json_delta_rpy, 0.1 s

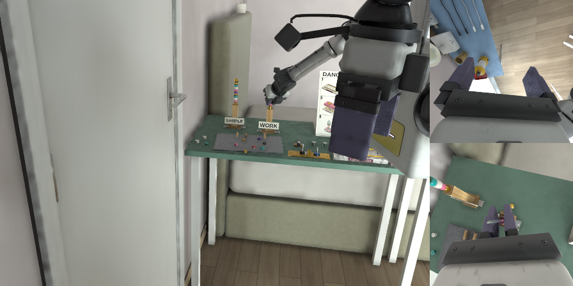R 156 -833 147, 14 -72 -68, -98 -19 0, 13. L 342 432 451, 6 0 -100, -63 -78 -4, 94. Camera 544 833 598, -8 -93 -36, -100 8 2

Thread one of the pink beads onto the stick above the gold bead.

{"right": {"grip": 0.34}}
